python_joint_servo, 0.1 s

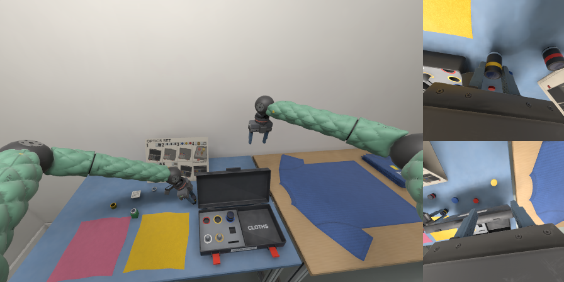R joints 84 41 -85 89 -95 90 -140, 881 -232 353, 0 0 -100, 12 -99 0, 69. L joints 82 41 -119 100 92 -35 -34, 725 125 57, 3 -42 -91, 100 5 1, 33. Torso joints 858. Base. Camera 158 1 836, 83 2 -56, 2 -100 0
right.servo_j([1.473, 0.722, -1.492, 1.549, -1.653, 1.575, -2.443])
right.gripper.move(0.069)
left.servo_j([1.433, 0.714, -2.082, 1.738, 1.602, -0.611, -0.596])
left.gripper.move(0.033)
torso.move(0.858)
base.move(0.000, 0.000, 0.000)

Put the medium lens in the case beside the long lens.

right.servo_j([1.472, 0.723, -1.492, 1.550, -1.654, 1.574, -2.442])
left.servo_j([1.487, 0.770, -2.082, 1.798, 1.628, -0.646, -0.609])
left.gripper.move(0.022)
torso.move(0.859)
